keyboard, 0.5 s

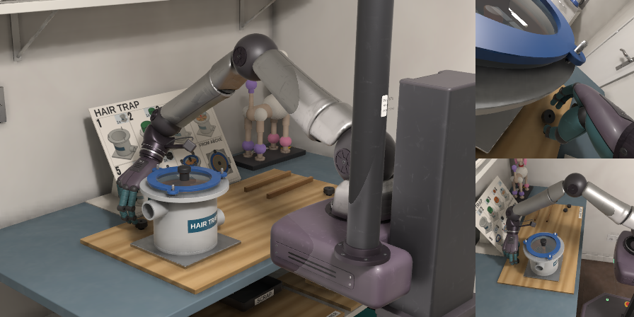R -232 638 1613, 0 100 0, -61 0 -79, 42, tips 15 18 125, 23 75 125, 6 75 126, -9 40 66, -21 39 59. Base. Camera 685, 0 29 96, 100 0 0

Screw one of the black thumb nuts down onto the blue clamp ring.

> f7
